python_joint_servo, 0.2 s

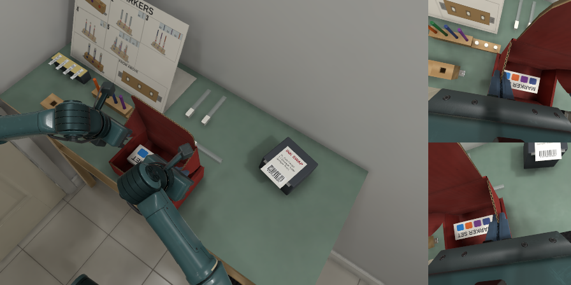R joints 80 12 -67 91 -134 100 68, 562 -13 154, 56 -2 -83, -4 -100 0, 2. L joints 81 38 -65 99 -118 94 54, 567 177 156, 48 0 -88, 1 -100 0, 2. Torso joints 342. Base. Camera 336 -211 869, 42 23 -88, 57 -82 6
right.servo_j([1.401, 0.213, -1.169, 1.591, -2.331, 1.748, 1.187])
right.gripper.move(0.002)
left.servo_j([1.420, 0.667, -1.137, 1.727, -2.063, 1.644, 0.941])
left.gripper.move(0.002)
torso.move(0.342)
base.move(0.000, 0.000, 0.000)

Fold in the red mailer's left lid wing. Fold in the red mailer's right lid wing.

right.servo_j([1.393, 0.272, -1.289, 1.749, -2.452, 1.685, 1.330])
right.gripper.move(0.000)
left.servo_j([1.348, 0.750, -1.159, 1.917, -2.221, 1.546, 1.055])
left.gripper.move(0.000)
torso.move(0.343)
